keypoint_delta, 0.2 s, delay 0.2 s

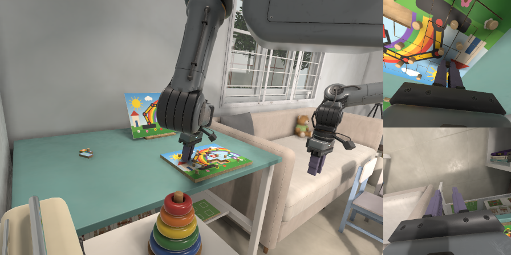R 484 336 730, 0 100 0, -81 0 -59, 28. L 7 373 845, -14 98 11, -61 0 -79, 10. Base. Camera 408, 2 27 96, 100 -8 0

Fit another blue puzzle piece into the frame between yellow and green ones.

R500500500 L500500500489500486511500514 B500500500
